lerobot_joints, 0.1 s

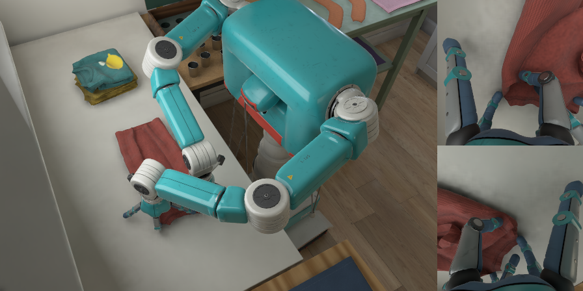R joints 103 3 -94 71 102 -70 21, 400 110 795, 0 0 -100, 45 89 0, 37, tips 0 -25 123, 96 0 109, 0 25 123, -96 0 108. L joints 83 31 -77 74 -91 80 -61, 525 85 794, -3 -6 -100, -50 -86 6, 44, tips 0 28 123, 92 0 112, 0 -29 123, -96 0 109. Torso joints 351. Base. Camera 687 615 1799, -35 -51 -79, -83 56 1
{"right_j1.pos": 102.8, "right_j2.pos": 3.3, "right_j3.pos": -94.0, "right_j4.pos": 70.6, "right_j5.pos": 102.1, "right_j6.pos": -70.2, "right_j7.pos": 21.4, "right_grip.pos": 29, "right_thumb_x.pos": 0.0, "right_thumb_y.pos": -24.9, "right_thumb_z.pos": 122.7, "right_index_x.pos": 95.7, "right_index_y.pos": 0.0, "right_index_z.pos": 109.0, "right_middle_x.pos": 0.0, "right_middle_y.pos": 25.4, "right_middle_z.pos": 123.4, "right_ring_x.pos": -95.8, "right_ring_y.pos": 0.0, "right_ring_z.pos": 108.5, "left_j1.pos": 83.4, "left_j2.pos": 30.6, "left_j3.pos": -77.2, "left_j4.pos": 74.0, "left_j5.pos": -90.7, "left_j6.pos": 80.3, "left_j7.pos": -61.0, "left_grip.pos": 35, "left_thumb_x.pos": 0.0, "left_thumb_y.pos": 28.4, "left_thumb_z.pos": 122.9, "left_index_x.pos": 92.0, "left_index_y.pos": 0.0, "left_index_z.pos": 112.2, "left_middle_x.pos": 0.0, "left_middle_y.pos": -28.7, "left_middle_z.pos": 123.2, "left_ring_x.pos": -96.3, "left_ring_y.pos": 0.0, "left_ring_z.pos": 108.6, "t1.pos": 350.6, "forward.pos": 0.0, "left.pos": 0.0, "turn_left.pos": 0.0}

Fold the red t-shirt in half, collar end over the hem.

{"right_j1.pos": 102.5, "right_j2.pos": 3.6, "right_j3.pos": -94.2, "right_j4.pos": 71.0, "right_j5.pos": 101.8, "right_j6.pos": -69.8, "right_j7.pos": 21.6, "right_grip.pos": 22, "right_thumb_x.pos": 0.0, "right_thumb_y.pos": -21.4, "right_thumb_z.pos": 123.0, "right_index_x.pos": 96.7, "right_index_y.pos": 0.0, "right_index_z.pos": 108.4, "right_middle_x.pos": 0.0, "right_middle_y.pos": 19.4, "right_middle_z.pos": 123.4, "right_ring_x.pos": -95.9, "right_ring_y.pos": 0.0, "right_ring_z.pos": 108.4, "left_j1.pos": 83.3, "left_j2.pos": 30.2, "left_j3.pos": -77.3, "left_j4.pos": 73.7, "left_j5.pos": -90.9, "left_j6.pos": 80.1, "left_j7.pos": -61.0, "left_grip.pos": 28, "left_thumb_x.pos": 0.0, "left_thumb_y.pos": 24.8, "left_thumb_z.pos": 122.9, "left_index_x.pos": 95.2, "left_index_y.pos": 0.0, "left_index_z.pos": 109.2, "left_middle_x.pos": 0.0, "left_middle_y.pos": -24.1, "left_middle_z.pos": 123.1, "left_ring_x.pos": -96.5, "left_ring_y.pos": 0.0, "left_ring_z.pos": 108.4, "t1.pos": 350.5, "forward.pos": 0.0, "left.pos": 0.0, "turn_left.pos": 0.0}
